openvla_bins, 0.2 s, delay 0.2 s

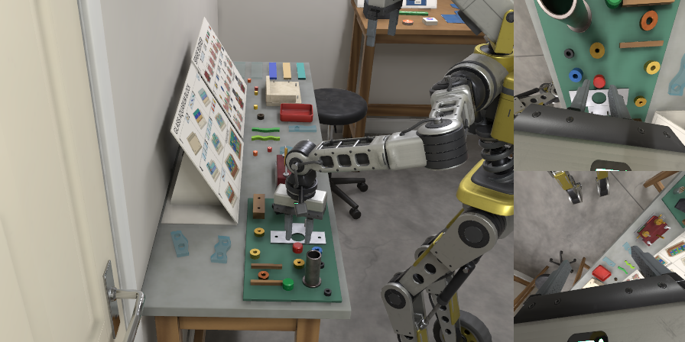R 343 -371 1617, -1 85 52, -62 40 -67, 110. L 96 150 1358, -1 85 53, -96 -16 24, 34. Camera 889, 1 -85 -52

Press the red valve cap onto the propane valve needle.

128 128 128 128 128 128 255 128 131 129 128 128 128 78
